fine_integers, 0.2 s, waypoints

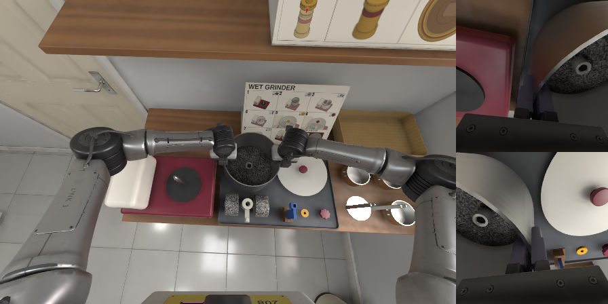R 444 -209 991, 0 0 -100, -4 -100 0, 4. L 453 17 992, 0 0 -100, -4 -100 0, 4. Base. Head 0 69. Camera 216 0 1672, 36 0 -93, 0 -100 0
44366,-20932,99117,-31408,706,16,448,45300,1679,99178,-31404,556,10,448,0,0,0,4,11999

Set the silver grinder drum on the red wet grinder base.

44365,-20932,99718,-31409,663,7,0,45300,1580,99778,-31401,703,10,0,7,5,0,6,11999
